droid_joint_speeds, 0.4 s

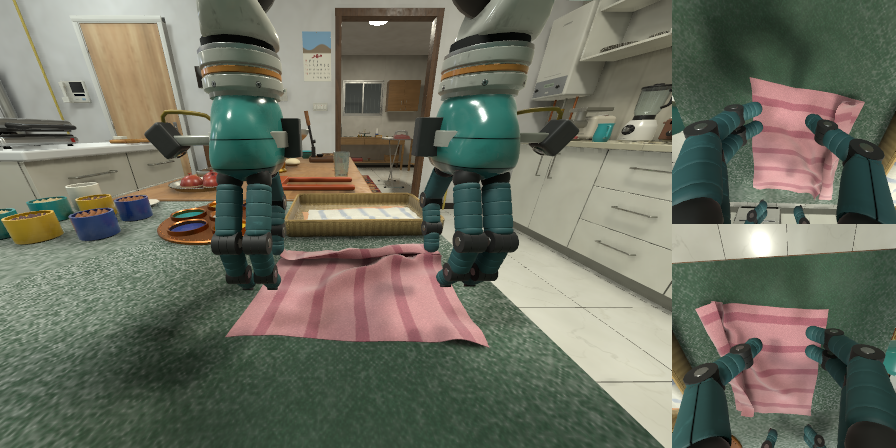R joints 105 61 -78 125 88 -83 -92, 399 -116 62, 2 -1 -100, -100 0 -2, 46, tips 0 -32 145, 12 31 146, -12 31 147. L joints 134 51 -110 121 -80 58 89, 397 71 60, 0 -1 -100, 100 0 0, 46, tips 0 32 146, 12 -31 147, -12 -31 147. Torso joints 397. Base. Head 0 22. Camera 188 0 181, 93 0 -37, 0 -100 0

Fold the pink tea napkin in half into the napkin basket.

[0.00, 0.01, 0.00, 0.02, 0.01, 0.00, 0.01, 0.63, 0.000, 0.000, 0.000, 0.000, 0.000, 0.000, 0.000, 0.000, 0.000, 0.01, 0.00, 0.00, 0.02, -0.01, 0.00, 0.03, 0.63, 0.000, 0.000, 0.000, 0.000, 0.000, 0.000, 0.000, 0.000, 0.000, 0.000, -0.063, 0.000, 0.000, 0.00, 0.00]
